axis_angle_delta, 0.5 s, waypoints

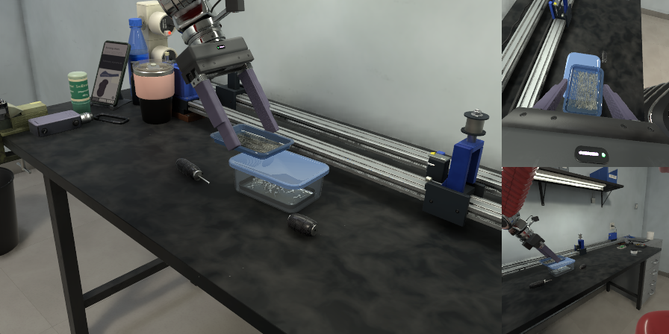R 484 -430 99, -40 -45 -79, -75 66 1, 88. Camera -323 -431 416, 91 0 -42, 1 -100 1

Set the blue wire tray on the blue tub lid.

position: 0.6 -0.8 -0.4; rotation: -0.26 -0.51 0.82 0.8; gripper: 7.8
